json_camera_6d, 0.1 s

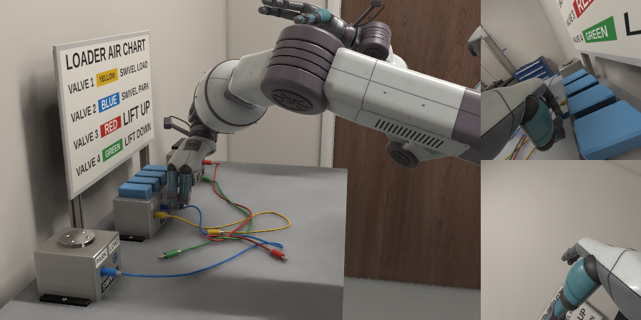R 105 -365 1304, -83 4 -56, -51 -47 72, 119, tips 21 -14 152, 30 130 154, 6 130 155. L -137 110 1161, -13 99 7, 12 -6 99, 0, tips 22 -50 134, 27 -67 136, 9 -56 79. Camera 488, 0 -96 -30
{"right": {"position": [0.105, -0.365, 1.304], "rotation": [0.237, -0.881, -0.409, -0.508, -0.471, 0.722], "gripper": 0.119, "thumb": [0.021, -0.014, 0.152], "index": [0.030, 0.130, 0.154], "middle": [0.006, 0.130, 0.155]}, "left": {"position": [-0.137, 0.110, 1.161], "rotation": [-0.984, -0.141, 0.107, 0.116, -0.057, 0.992], "gripper": 0.000, "thumb": [0.022, -0.050, 0.134], "index": [0.027, -0.067, 0.136], "middle": [0.009, -0.056, 0.079]}}

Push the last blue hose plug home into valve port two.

{"right": {"position": [0.100, -0.363, 1.306], "rotation": [0.234, -0.883, -0.408, -0.509, -0.469, 0.722], "gripper": 0.119, "thumb": [0.021, -0.014, 0.152], "index": [0.030, 0.130, 0.154], "middle": [0.006, 0.130, 0.155]}, "left": {"position": [-0.139, 0.112, 1.162], "rotation": [-0.985, -0.136, 0.108, 0.116, -0.056, 0.992], "gripper": 0.000, "thumb": [0.025, -0.049, 0.132], "index": [0.028, -0.067, 0.133], "middle": [0.009, -0.056, 0.086]}}
